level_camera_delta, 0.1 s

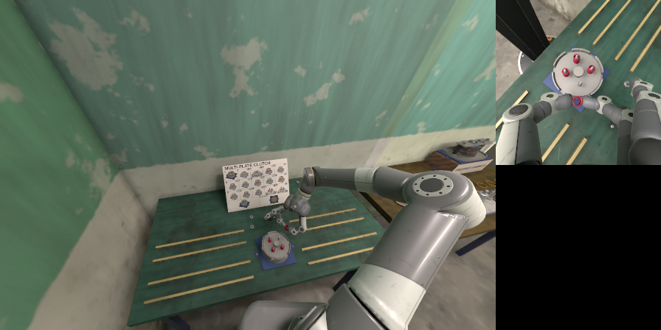R 179 740 443, -37 86 -36, -73 -3 68, 12, tips 0 -20 158, 30 98 175, 0 15 159, -30 94 176. Base. Camera 864, 0 63 78, 100 0 0

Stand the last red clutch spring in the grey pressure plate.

R479506484499489509488t500504498i500501500m500493497r500500500 B500500500
